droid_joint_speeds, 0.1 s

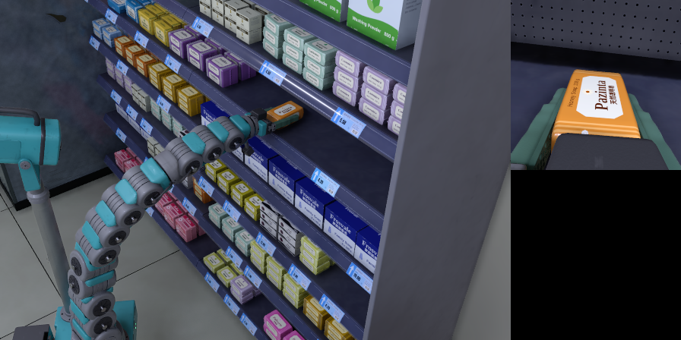R joints -36 4 7 14 -1 9 -12, 682 321 1096, 83 55 -13, 56 -83 0, 58. Torso joints 203. Camera 423 -1173 2080, 8 78 -62, 99 -11 -1

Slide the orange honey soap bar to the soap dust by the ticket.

[-0.01, 0.02, -0.01, -0.06, 0.01, 0.05, 0.01, 0.35, 0.000]
